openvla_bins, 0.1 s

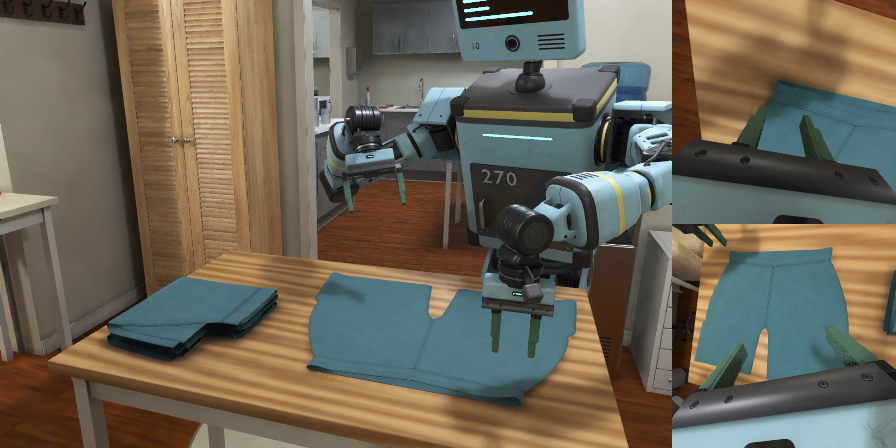R 94 -47 1211, 14 96 -23, -99 15 2, 110. L 303 209 899, 1 96 27, -94 -8 32, 47. Base. Camera 551, -1 -96 -28

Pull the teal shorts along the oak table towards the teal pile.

152 138 120 136 131 118 255 128 128 128 128 128 128 109 128 128 128
